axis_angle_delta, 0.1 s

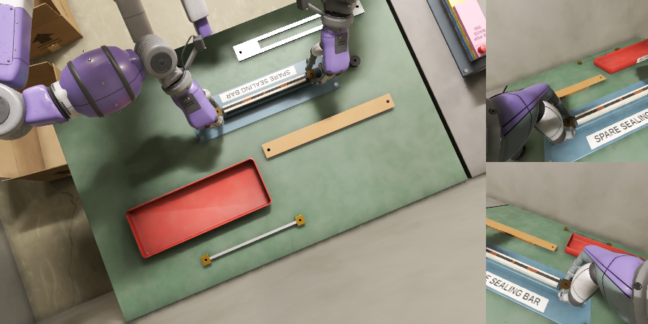R 443 24 42, 0 31 -95, 100 0 0, 8, tips 15 30 124, 15 61 125, 6 44 69, -10 41 60. L 443 270 42, 0 -31 -95, -100 1 0, 7, tips 15 -30 124, 16 -62 125, 7 -44 64, -10 -41 57. Base. Camera 649 -2 933, -8 4 -100, 38 92 1

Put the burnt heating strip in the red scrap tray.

right position: 0.0 0.0 0.5; rotation: 0.63 -0.02 0.78 0.2; gripper: 0.0; thumb: 0.1 1.3 -0.4; index: 0.2 -1.4 -0.5; middle: 0.0 0.0 -0.3; ring: 0.0 0.1 -0.3
left position: 0.0 0.0 0.6; gripper: 0.0; thumb: 0.1 -1.6 -0.5; index: 0.2 1.7 -0.6; middle: 0.0 0.0 -0.1; ring: 0.0 0.0 0.0
base: 0.0 0.0 0.0
